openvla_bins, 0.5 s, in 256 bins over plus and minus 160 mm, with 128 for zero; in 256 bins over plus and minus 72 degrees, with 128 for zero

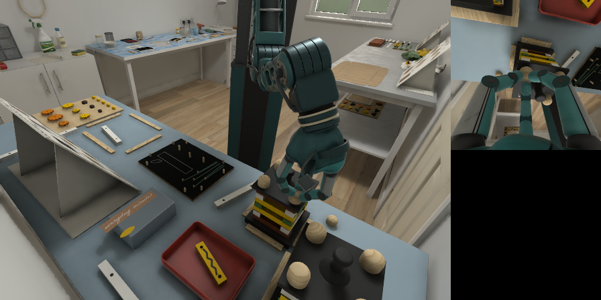R 148 81 470, -4 74 68, -55 -58 60, 11, tips 0 -14 153, 12 7 151, -12 7 152. Base. Camera 501, 3 -81 -58

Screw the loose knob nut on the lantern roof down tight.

128 128 127 133 53 60 29 128 125 127 133 130 131 123 131 130 128 128 128
